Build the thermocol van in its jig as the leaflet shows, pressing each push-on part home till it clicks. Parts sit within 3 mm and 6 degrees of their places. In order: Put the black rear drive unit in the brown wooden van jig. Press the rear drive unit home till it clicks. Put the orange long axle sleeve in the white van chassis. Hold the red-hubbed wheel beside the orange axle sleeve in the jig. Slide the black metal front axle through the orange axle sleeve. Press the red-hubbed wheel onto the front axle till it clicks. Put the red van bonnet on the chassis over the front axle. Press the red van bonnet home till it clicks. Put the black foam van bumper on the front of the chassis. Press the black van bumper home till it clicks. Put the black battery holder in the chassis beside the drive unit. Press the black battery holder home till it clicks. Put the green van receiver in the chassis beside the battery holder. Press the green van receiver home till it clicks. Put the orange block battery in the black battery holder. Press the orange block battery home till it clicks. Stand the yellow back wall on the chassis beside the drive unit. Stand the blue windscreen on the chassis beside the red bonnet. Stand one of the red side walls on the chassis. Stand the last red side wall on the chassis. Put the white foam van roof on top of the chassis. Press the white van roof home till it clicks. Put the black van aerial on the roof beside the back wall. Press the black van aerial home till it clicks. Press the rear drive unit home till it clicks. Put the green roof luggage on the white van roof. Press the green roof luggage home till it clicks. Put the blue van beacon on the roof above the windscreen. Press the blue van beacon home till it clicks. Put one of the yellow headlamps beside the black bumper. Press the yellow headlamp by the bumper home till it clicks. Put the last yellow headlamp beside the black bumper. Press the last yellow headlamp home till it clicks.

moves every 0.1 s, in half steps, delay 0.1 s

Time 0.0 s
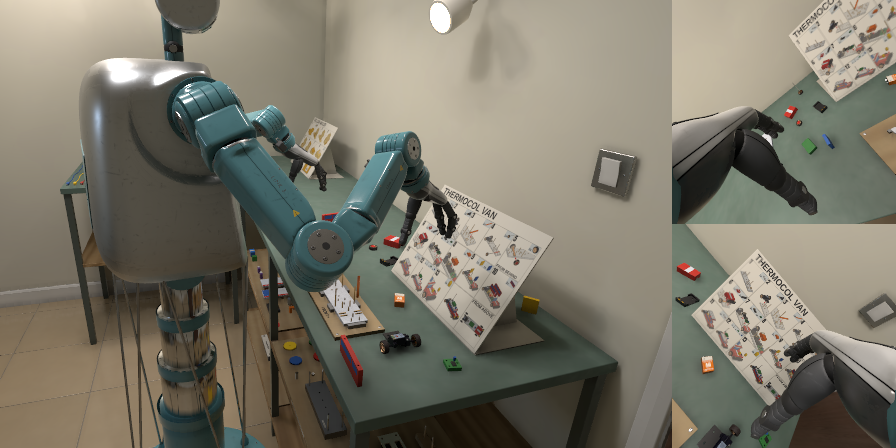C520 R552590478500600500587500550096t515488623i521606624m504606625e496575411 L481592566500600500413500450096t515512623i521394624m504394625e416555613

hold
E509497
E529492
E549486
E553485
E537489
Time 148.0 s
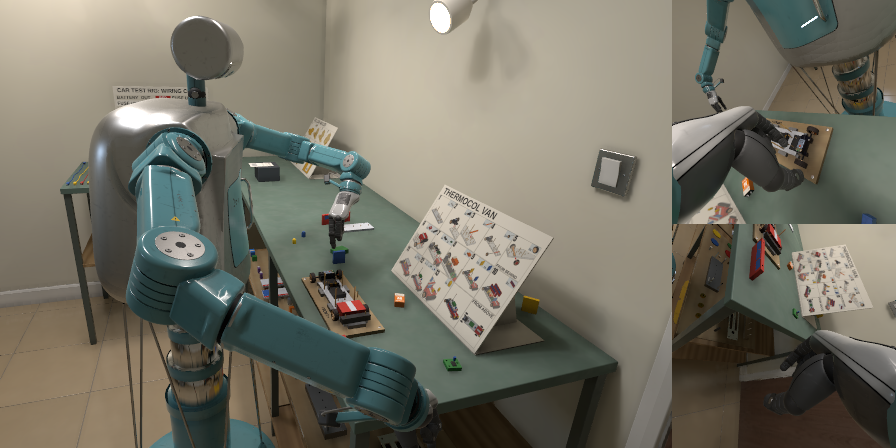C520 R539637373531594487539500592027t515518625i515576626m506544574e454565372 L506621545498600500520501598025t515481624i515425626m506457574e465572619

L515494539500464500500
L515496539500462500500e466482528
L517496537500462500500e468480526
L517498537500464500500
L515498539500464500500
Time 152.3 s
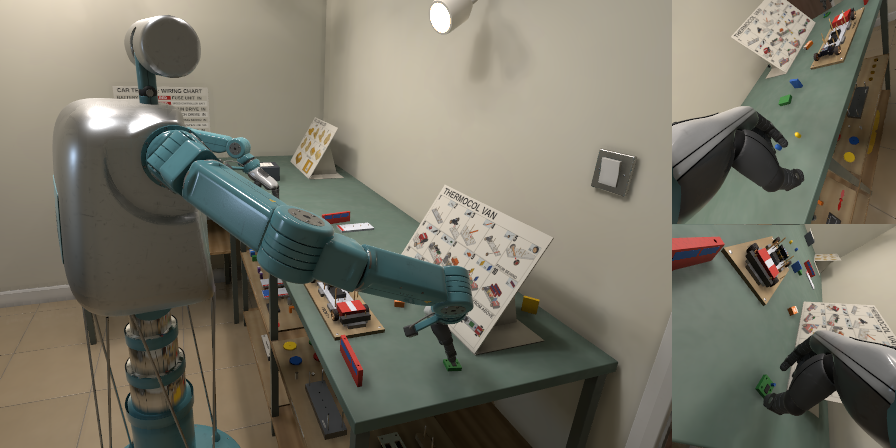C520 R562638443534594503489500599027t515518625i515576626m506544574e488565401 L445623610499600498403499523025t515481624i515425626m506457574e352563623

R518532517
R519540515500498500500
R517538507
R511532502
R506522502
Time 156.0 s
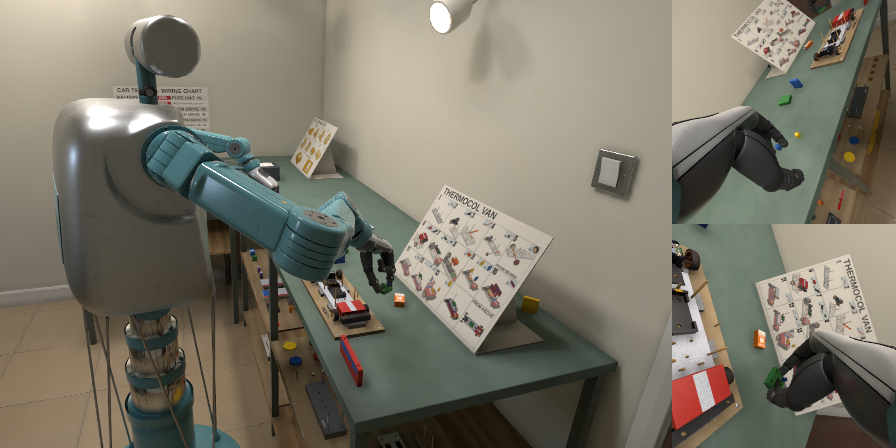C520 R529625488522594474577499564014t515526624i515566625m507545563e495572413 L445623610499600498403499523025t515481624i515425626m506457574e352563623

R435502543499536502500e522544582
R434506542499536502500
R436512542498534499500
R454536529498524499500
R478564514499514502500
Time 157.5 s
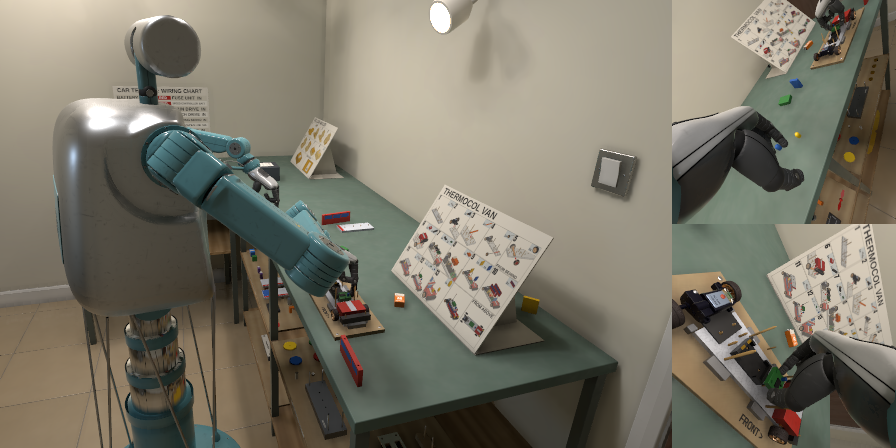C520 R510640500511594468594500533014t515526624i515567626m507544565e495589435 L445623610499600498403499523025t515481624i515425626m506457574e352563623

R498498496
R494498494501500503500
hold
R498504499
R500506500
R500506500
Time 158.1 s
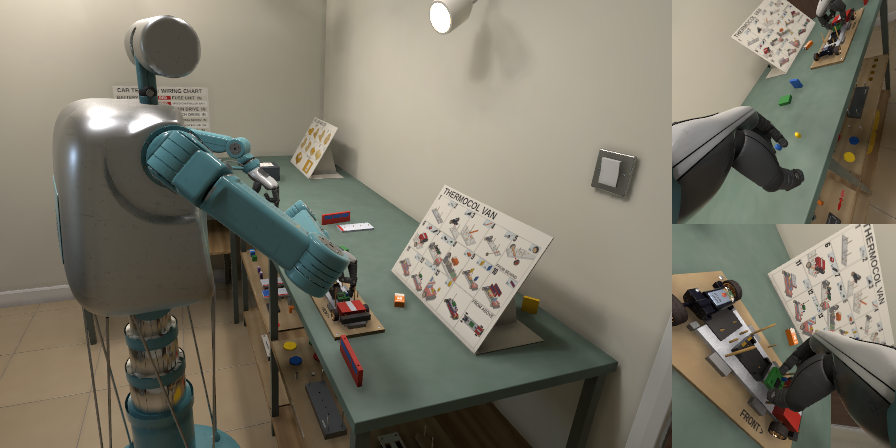C520 R509640499510594468594501533014t515526624i515567626m507544565e495589434 L445623610499600498403499523025t515481624i515425626m506457574e352563623

R500506500
R500506500
R500506500e503494499
hold
R500504500
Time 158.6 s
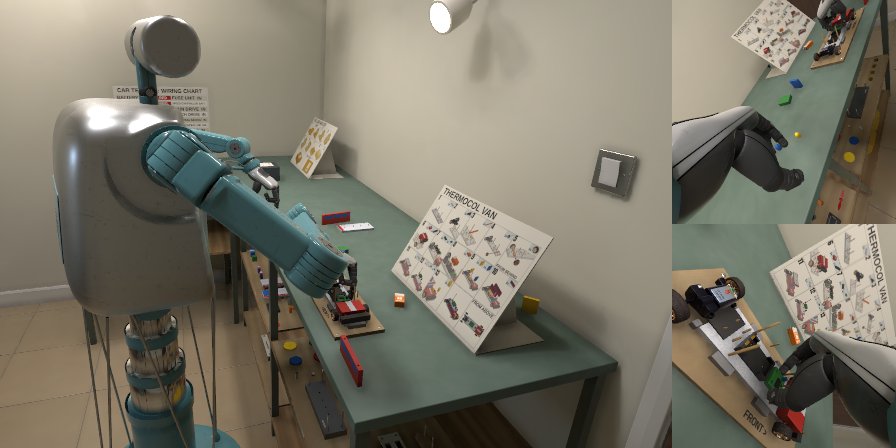C520 R509641499510594468594501533014t514526624i515567626m507544565e495589434 L445623610499600498403499523025t515481624i515425626m506457574e352563623

R500502500
hold
hold
Rt500503499i500497499m500500501
Rt500501500i500499500m500500501
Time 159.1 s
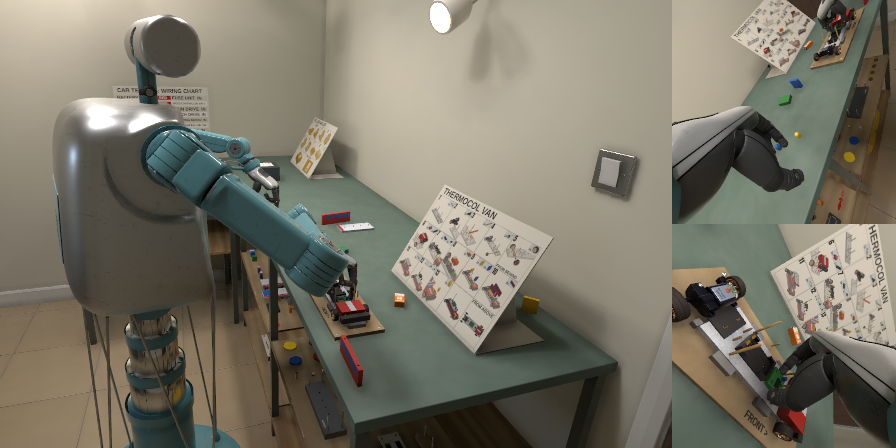C520 R509642499510594468594501533014t514526624i515567626m507544566e495589434 L445623610499600498403499523025t515481624i515425626m506457574e352563623

Rt500499500i500501500m500500499
Rt500498500i500502500m500500499
Rt500498500i500502500
Rt500497500i500503500
Rt500496500i500505500m500500503
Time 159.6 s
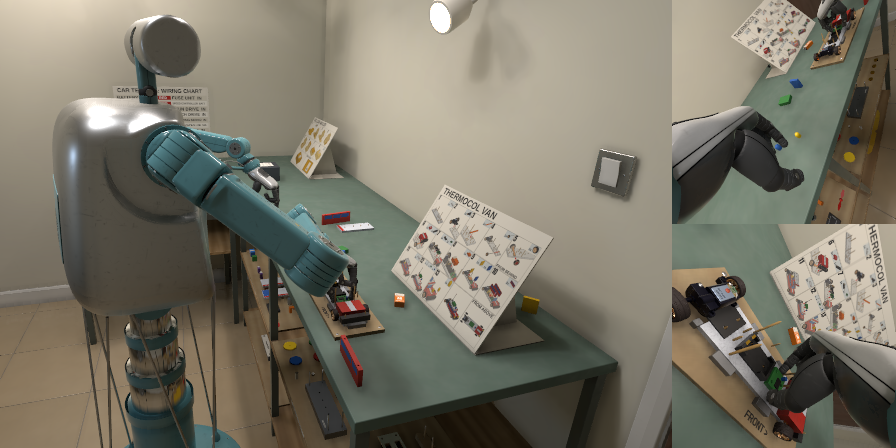C520 R509642499510594468594501533018t514524624i515570626m507544565e495589434 L445623610499600498403499523025t515481624i515425626m506457574e352563623

Ri500504500m500500506
Rt501498500i500502500m500500506
Rt501499500m500500506
R500496500
R500484500
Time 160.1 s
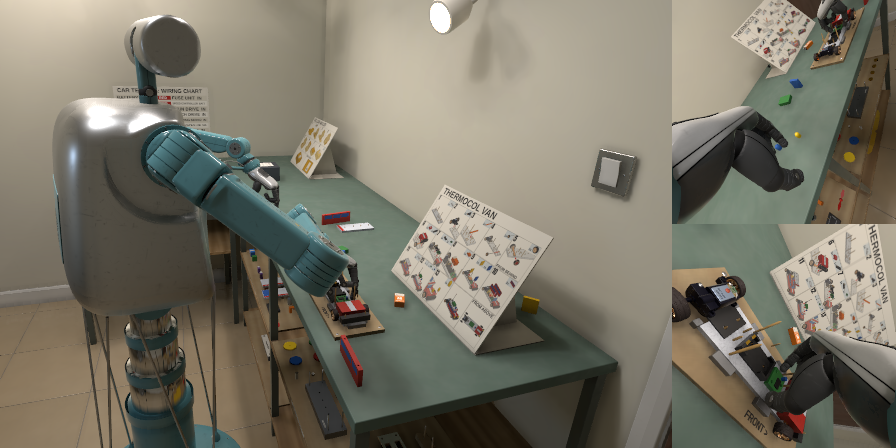C520 R509641499510594468594501533023t515521624i515574626m507543573e495589434 L445623610499600498403499523025t515481624i515425626m506457574e352563623

R500468500
R500456500
R503450499
R511450502
R520472506502500501500
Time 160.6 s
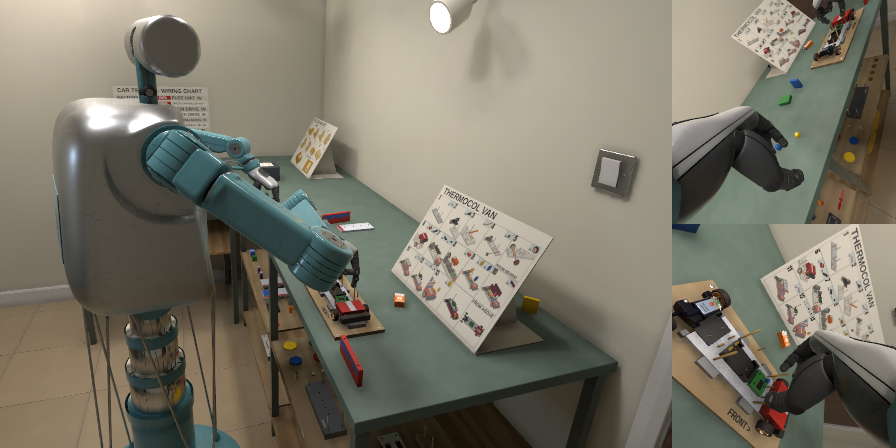C520 R510630499510594468594501533023t515521624i515574626m507544574e497585434 L445623610499600498403499523025t515481624i515425626m506457574e352563623

R529518510506500502500
R528550509507500500500
R517552504
R505536503
hold
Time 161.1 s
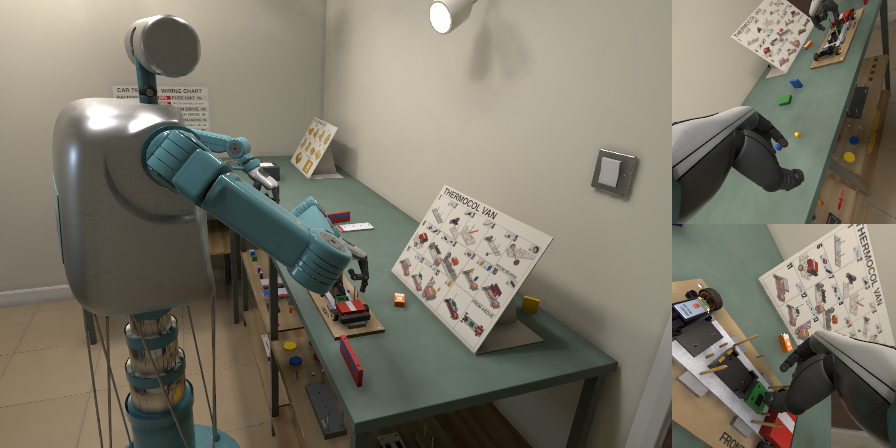C520 R515639501510595472594500533023t515521624i515574626m507544574e496587433 L445623610499600498403499523025t515481624i515425626m506457574e352563623

R500504500
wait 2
R500502500
R500508500
R498514499
R499516497
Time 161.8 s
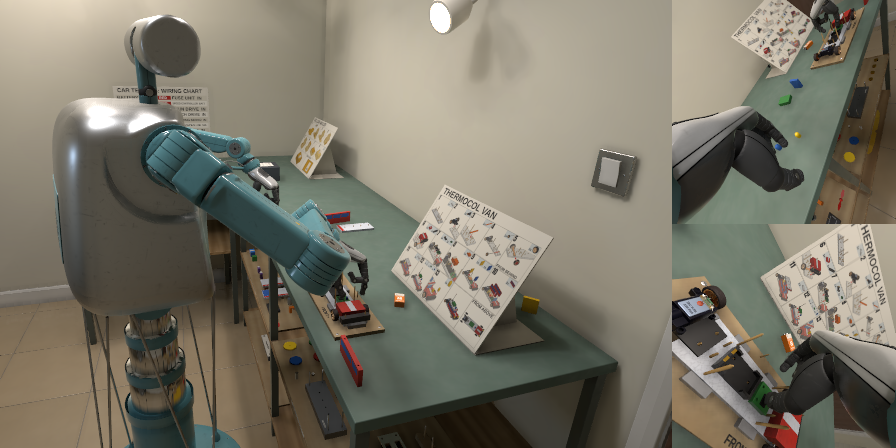C520 R515639501510596472594500533023t514520624i515574626m507544574e495588433 L445623610499600498403499523025t515481624i515425626m506457574e352563623

R499518497
R501518496t503500501
R499518494500500500500
Rt505499502
R500520493t506499501
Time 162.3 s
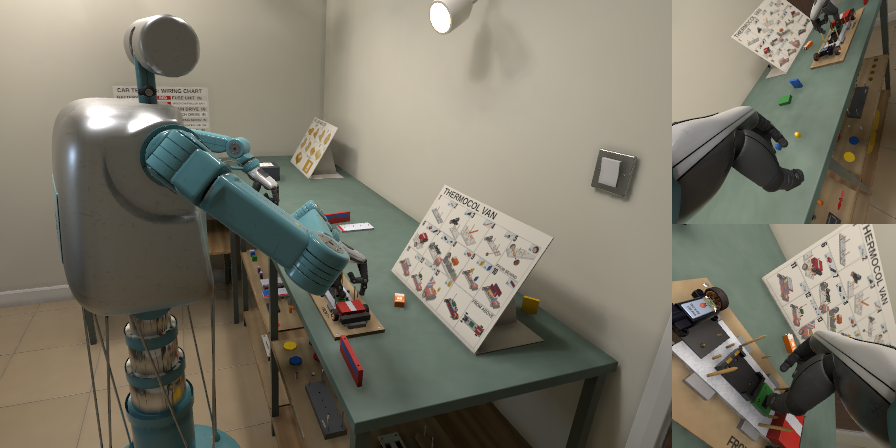C520 R515640502509596472594500533022t512521624i515574626m507544574e495588434 L445623610499600498403499523025t515481624i515425626m506457574e352563623

Rt507499501
hold
Rt508499501
Rt509498501
hold
Rt509498501
R501494498500502500500t510498501
R502476497503504499500
R508456498507508497500t504498500
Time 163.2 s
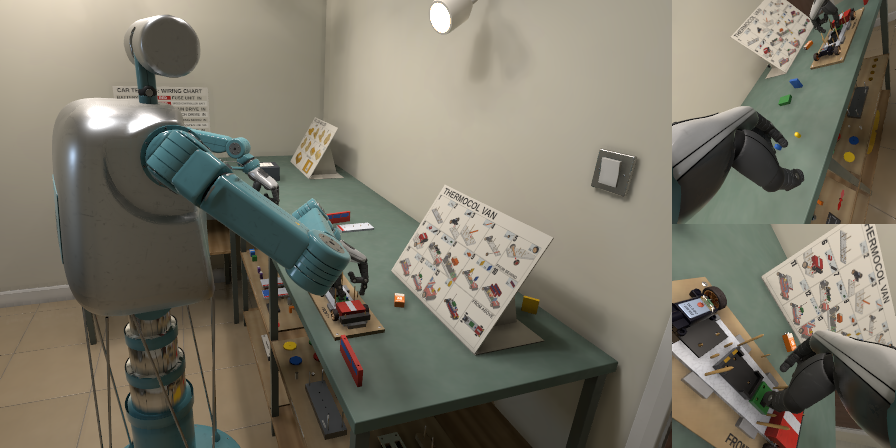C520 R516637501508596473595501532024t521519625i515574626m507544574e496587433 L445623610499600498403499523025t515481624i515425626m506457574e352563623

R526440501512516501500t496500500
R548440510515522503500t494501500
R568456514515526503500
R579474519516526501500
R583492519517526499500e509490518
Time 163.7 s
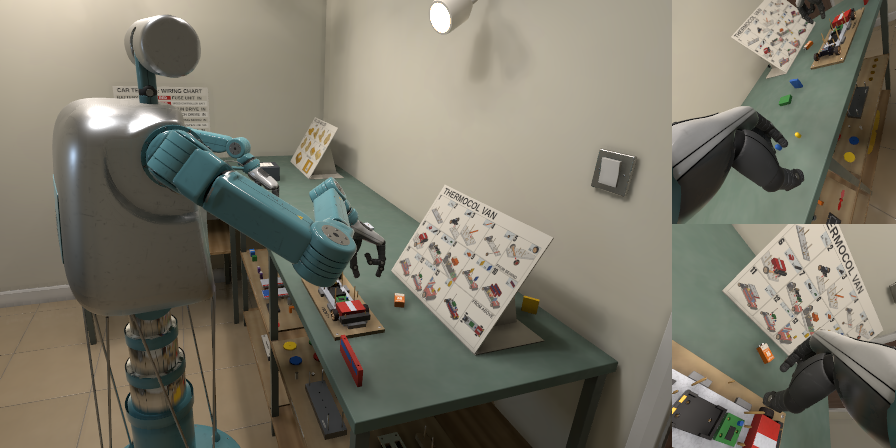C520 R529625504502599484599500512024t516520625i515574626m507544574e498584436 L445623610499600498403499523025t515481624i515425626m506457574e352563623

R582512518517526499500t499500499
R574534515517526499500
R562544512517522499500
R541544508514516497500
R519534503509512497500
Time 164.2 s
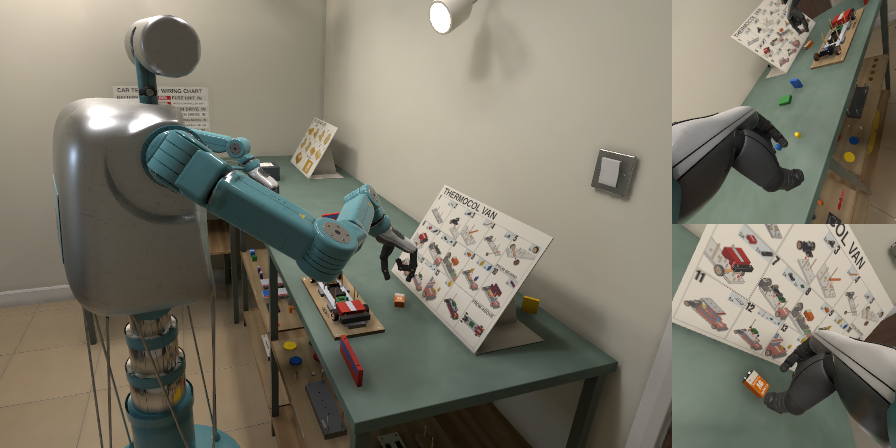C520 R547633508500600498600500491024t515520624i515574626m507544574e498585441 L445623610499600498403499523025t515481624i515425626m506457574e352563623

R506518502
hold
hold
hold
hold
R499520502
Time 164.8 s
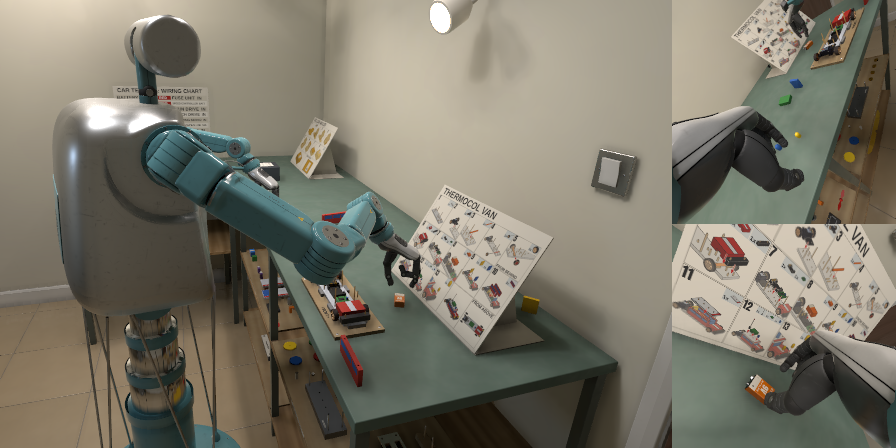C520 R547635509501600500599499488024t515520624i515574626m507544574e498587442 L445623610499600498403499523025t515481624i515425626m506457574e352563623

R499540504499502502500
R499548504
R501544503
R500534500
R498524499
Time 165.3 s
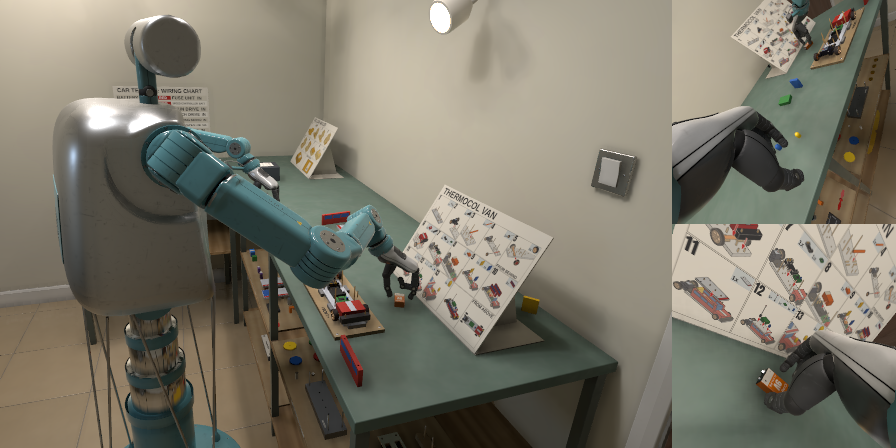C520 R547646509500600500599500487024t515520624i515574626m507544574e496591444 L445623610499600498403499523025t515481624i515425626m506457574e352563623

R500512500
hold
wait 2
Rt500504500i500493499
hold
Rt500504500i500494500
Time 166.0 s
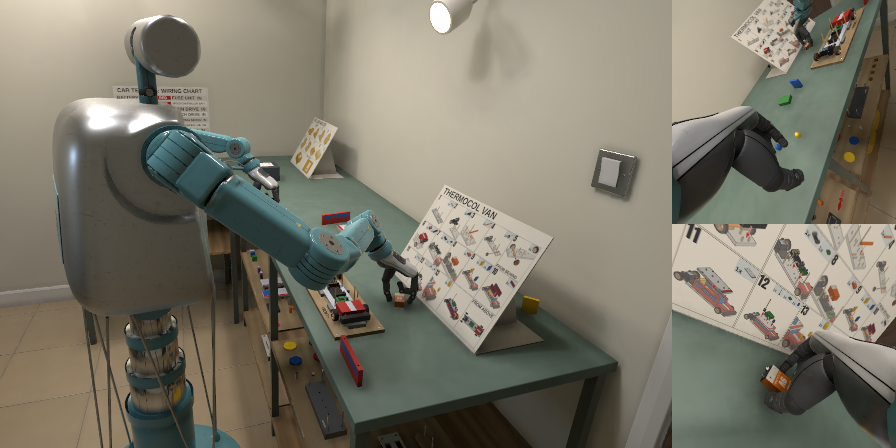C520 R547647509500600500599500487019t515522624i515569625m507544574e495591444 L445623610499600498403499523025t515481624i515425626m506457574e352563623

Rt500504500i500496500
Ri500496500
Rt500503500i500495500
Rt500504500i501495500
Ri500501500
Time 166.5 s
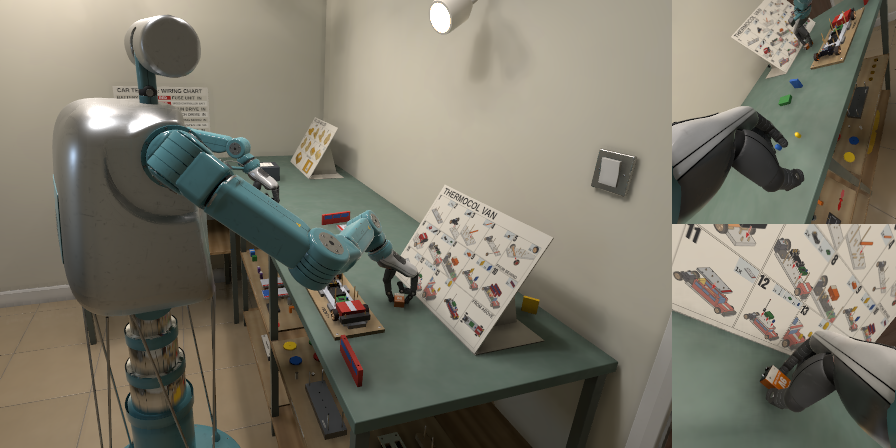C520 R547647509500600500599500487013t515526624i515564626m507544574e495591444 L445623610499600498403499523025t515481624i515425626m506457574e352563623

Ri501497499
Rt500506499i501493498m500500498
Rt500509498i501488497m500500497
hold
R500492500t501511497i501489497m500500497
R500476500m500500497
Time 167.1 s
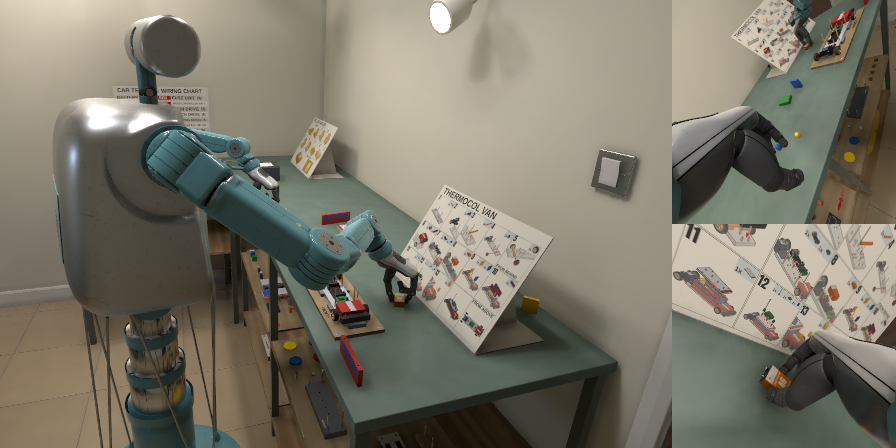C520 R547647509500600500599500487011t515527625i515563625m507544571e495591444 L445623610499600498403499523025t515481624i515425626m506457574e352563623

R484456502500494500500m500500497e511480483
R456442502500482500500m500500497
R431446500500474500500
R412460499499470502500m500500497
R402476500499470502500
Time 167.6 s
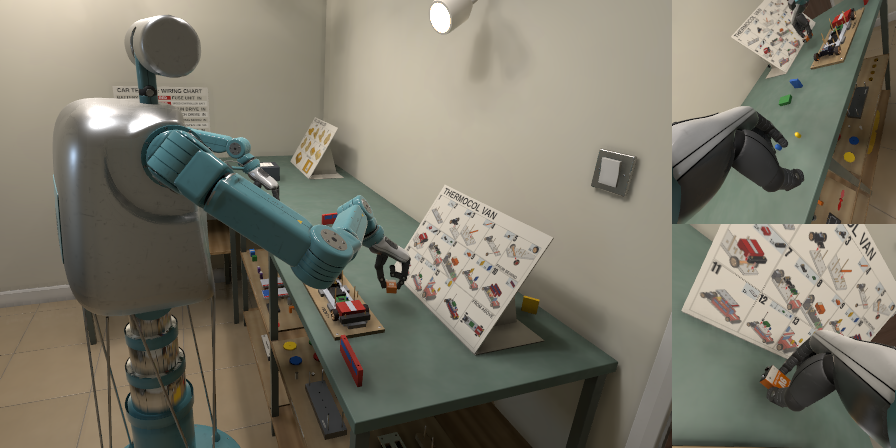C520 R537635509501600500600499501011t515527624i515563625m507544567e496587436 L445623610499600498403499523025t515481624i515425626m506457574e352563623

R398486502499470502500m500500497
R398496502499470502500
R399506500499472502500e489506481
R418520501499476502500m499501499e490508486
R452530500500484500500
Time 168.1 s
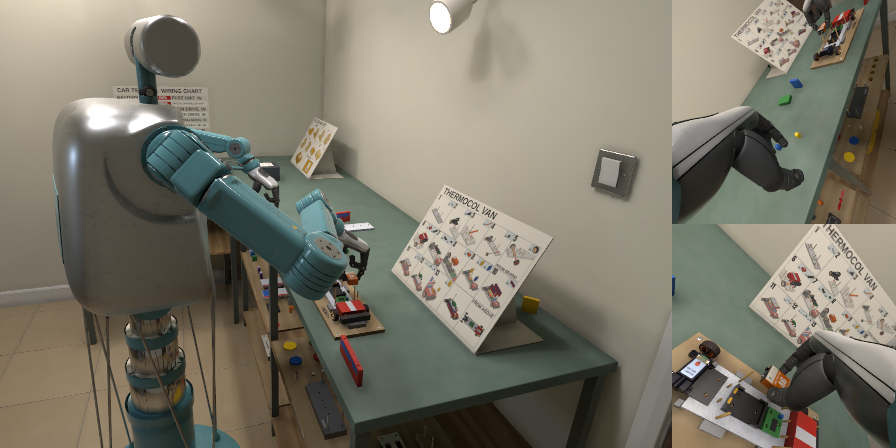C520 R510633510501600500596500528011t515527624i515563625m507544564e493589429 L445623610499600498403499523025t515481624i515425626m506457574e352563623

R480526501
R494512501501498503500
hold
R500500500
hold
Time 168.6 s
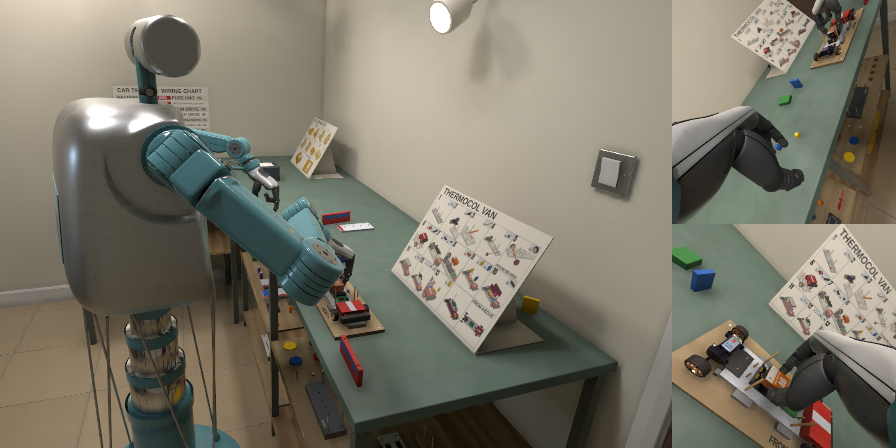C520 R506638510500600500595500533012t515527624i515563625m506545563e492590429 L445623610499600498403499523025t515481624i515425626m506457574e352563623

hold
R500502500
R500504500
R502506501
R502506501
R500506500
R500506500501500498500
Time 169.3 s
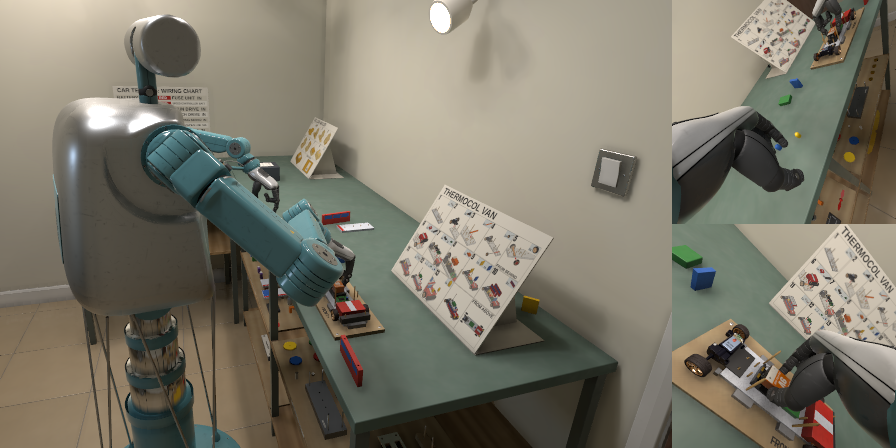C520 R506639510500600500594500533012t515527624i515563625m506545563e492591429 L445623610499600498403499523025t515481624i515425626m506457574e352563623

R500506500
R501508498
R501508498
R500504500
hold
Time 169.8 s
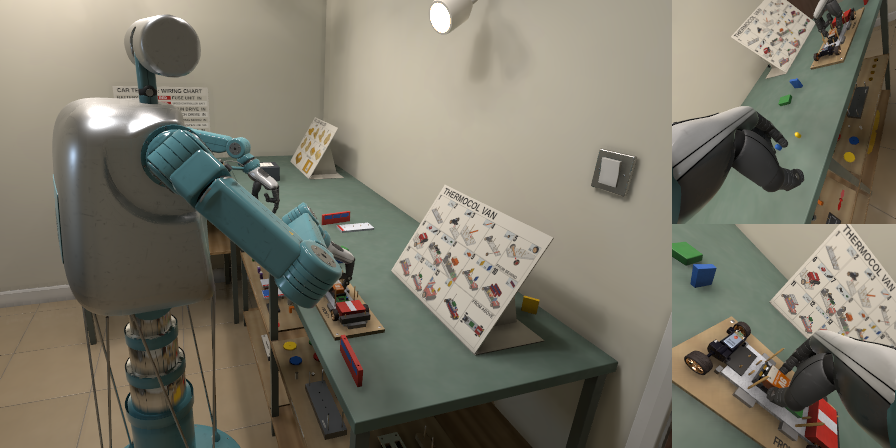C520 R506641510500600500595500533012t515527624i515563625m506545563e491591428 L445623610499600498403499523025t515481624i515425626m506457574e352563623

hold
Rt501505499i501495499
Rt500501500i500500501
Rt500499500i500501500
Rt500498500i500501500
Rt500498500i500502499
Rt500497500i500503500
Rt500496500i500506500m500498503
Rt500497500i500505500m500497505
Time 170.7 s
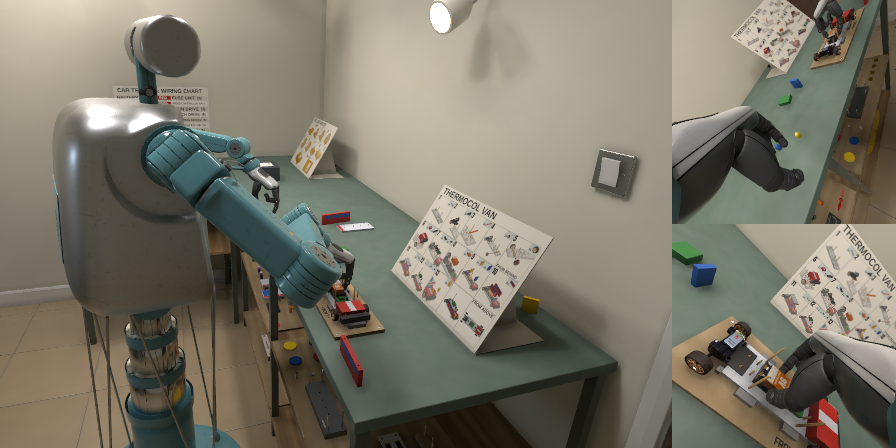C520 R506641510500600500594500533017t515524624i515567626m506545563e491591428 L445623610499600498403499523025t515481624i515425626m506457574e352563623

Rt500499500m500499507
Rm500500506
R500492500m500501506
R500480500m500501504
R509468504m500500502
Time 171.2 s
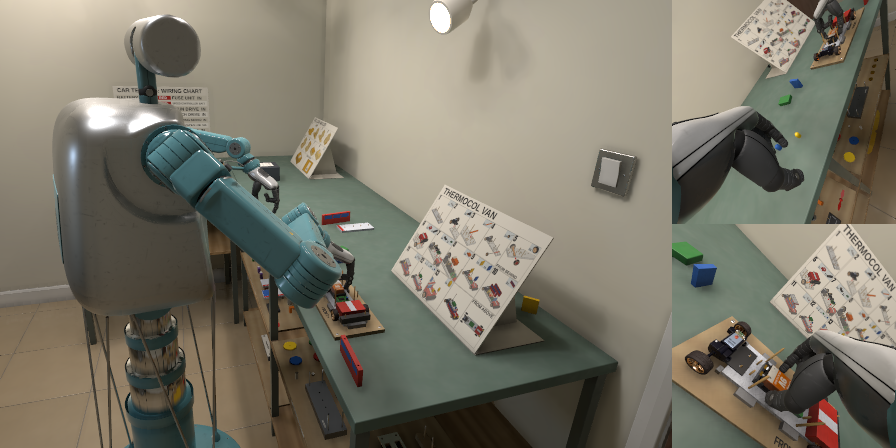C520 R506640510500600500594500533020t515522624i515571625m506543572e492591428 L445623610499600498403499523025t515481624i515425626m506457574e352563623

R528462512499500502500m500501502
R533476512m500500501
R522506507
R509520504
hold
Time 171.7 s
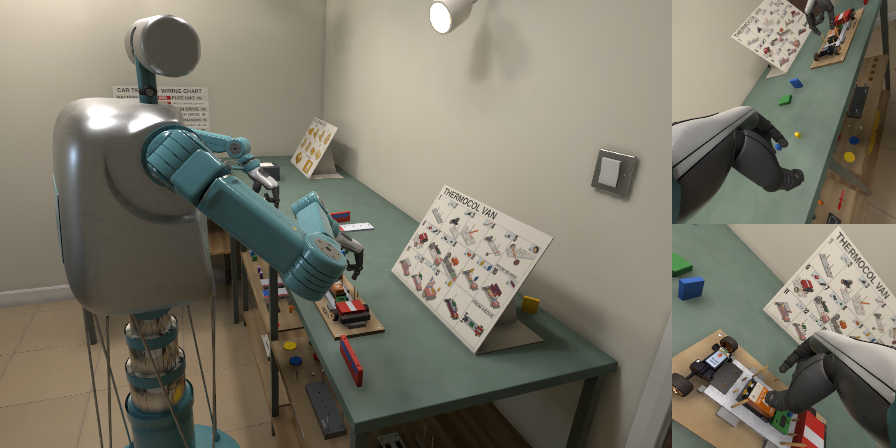C520 R512636512499600500595501533020t515522624i515572625m506543574e493589430 L445623610499600498403499523025t515481624i515425626m506457574e352563623

R500504500
hold
hold
R500502500
R500508500
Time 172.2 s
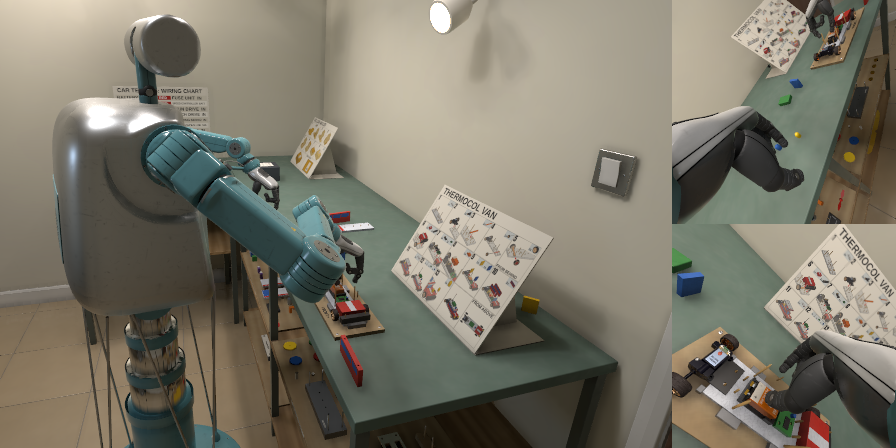C520 R512637512500600500594500533020t515522624i515572625m506543574e493590430 L445623610499600498403499523025t515481624i515425626m506457574e352563623

R498514499
R498516499
R498518499
hold
R499518497
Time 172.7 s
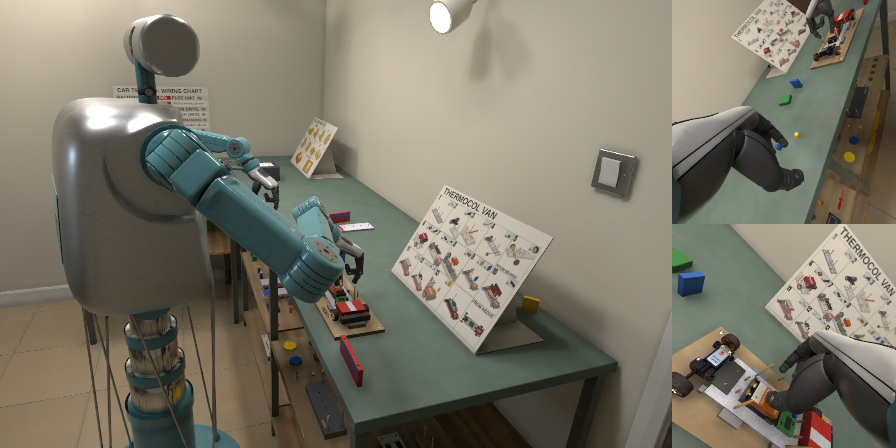C520 R512637512499600500594501533020t514522624i515572625m506543574e493590430 L445623610499600498403499523025t515481624i515425626m506457574e352563623

hold
Rt502500501
R499518497
hold
hold
Rt502500501
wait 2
Rt503500501
hold
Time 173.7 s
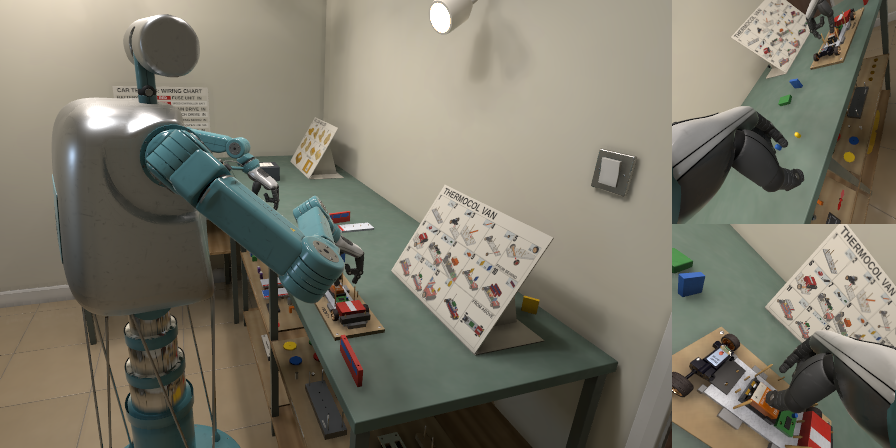C520 R512637512499600500594501533020t515523625i515572625m506543574e493590430 L445623610499600498403499523025t515481624i515425626m506457574e352563623

hold
R501482498498498499500t502503500i500498500
R501462491497496498500t501505500i500495500
R505446470497492493500i500495500
R509446443496490495500t499504499i500498500
R515454426497488498500t500508498i501494499m500500498
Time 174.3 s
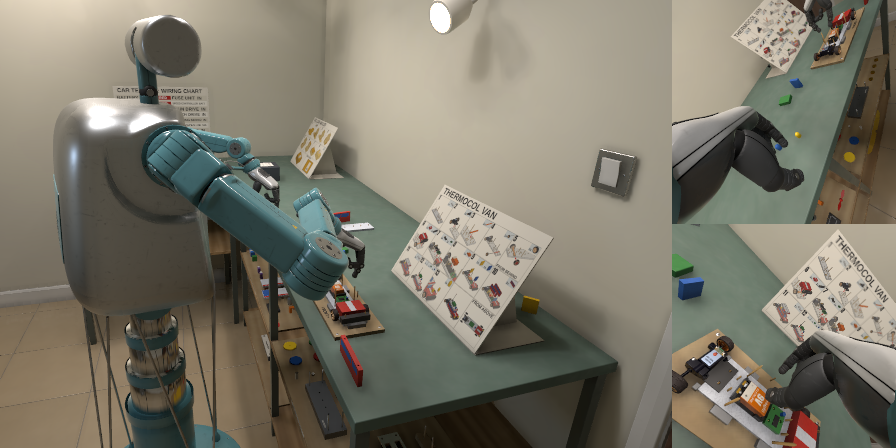C520 R512629508501600498593500537013t516527625i515567626m506543574e494584424 L445623610499600498403499523025t515481624i515425626m506457574e352563623

R518468418496486499500t499500500i499498500m500500501
R518480416494486498500t499499500i499499500m500500501
R519488414495486497500i499501500
R520498412495486497500
R518506416497486498500
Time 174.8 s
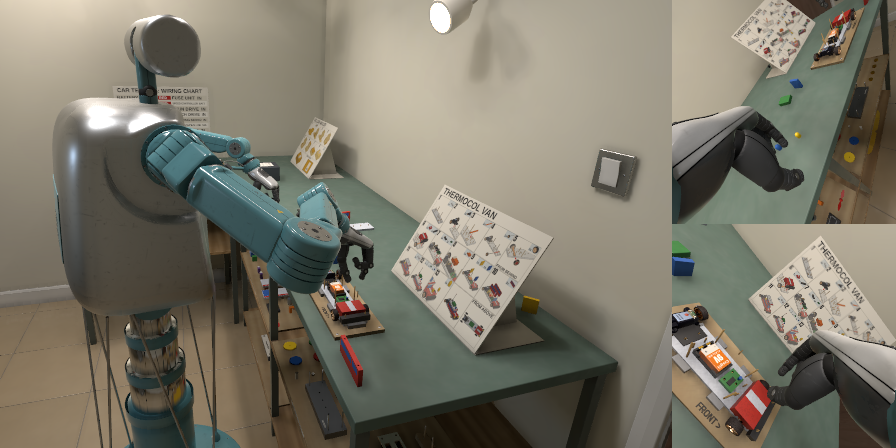C520 R517622485504600494587500548011t515528624i515566625m506543574e487566400 L445623610499600498403499523025t515481624i515425626m506457574e352563623

R514512435497490498500
R509516458498494499500
R504512479498496499500
hold
R500502500
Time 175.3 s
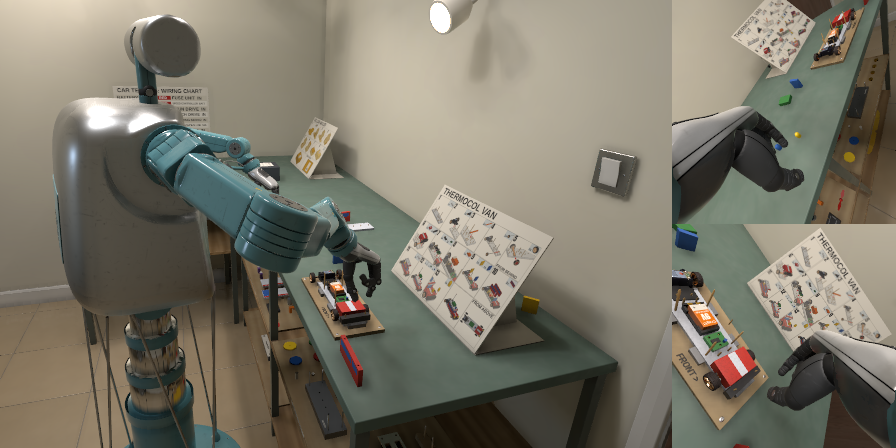C520 R520625472506599492584499555011t515528624i515566625m506543574e482557393 L445623610499600498403499523025t515481624i515425626m506457574e352563623

hold
hold
R500500500
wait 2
Re497508498
Re494518498
Re492520497
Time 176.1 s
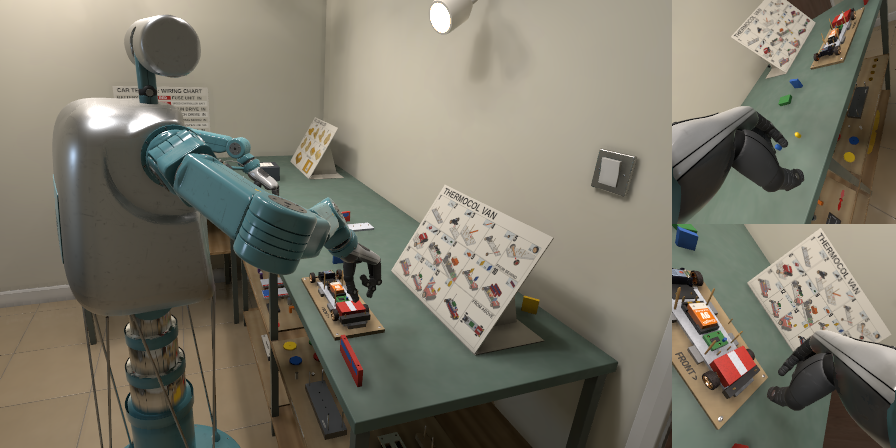C520 R520625472506600492584499555011t515528624i515566625m506543574e482559393 L445623610499600498403499523025t515481624i515425626m506457574e352563623

Re492518497
Re489524498
Re487532498
Re484540499
Re480550501
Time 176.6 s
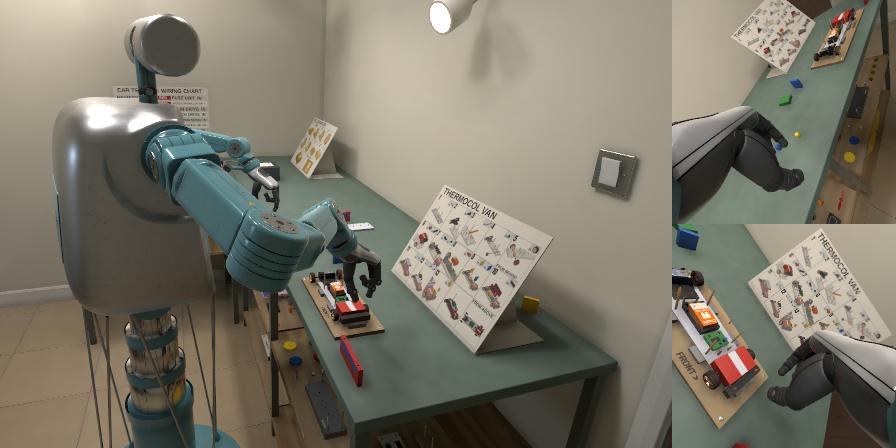C520 R520625472506600492584499555011t515528624i515566625m506543574e478567392 L445623610499600498403499523025t515481624i515425626m506457574e352563623

Re474560502
Re468572508
Re464580514
Re462584525
Re459584533
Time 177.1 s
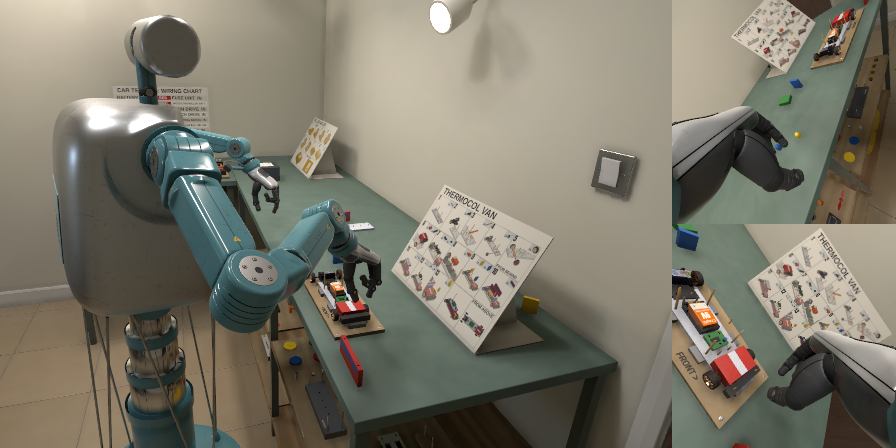C520 R520625472506600492584499555011t515528624i515566625m506543574e470586395 L445623610499600498403499523025t515481624i515425626m506457574e352563623

Re459582540
Re461578548
Re462574557
Re462570564
Re471552555
